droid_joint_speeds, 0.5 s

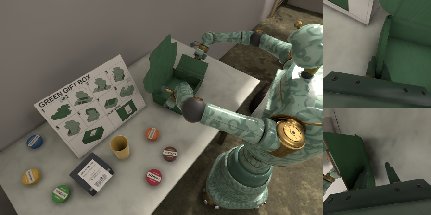R joints 77 48 -80 66 -80 75 -13, 584 -259 969, 14 66 -74, 0 -74 -67, 44. L joints 106 15 -129 87 -129 53 76, 597 85 938, 52 -5 -86, -2 -100 4, 10. Torso joints 362. Base. Camera 244 724 1835, 32 -53 -79, -87 -50 -1

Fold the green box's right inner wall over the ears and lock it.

[0.04, 0.06, -0.03, 0.53, -0.18, -0.53, 0.76, 0.60, -0.01, -0.05, -0.01, -0.04, 0.02, 0.04, -0.04, 1.00, 0.005, 0.000, 0.000, 0.000]
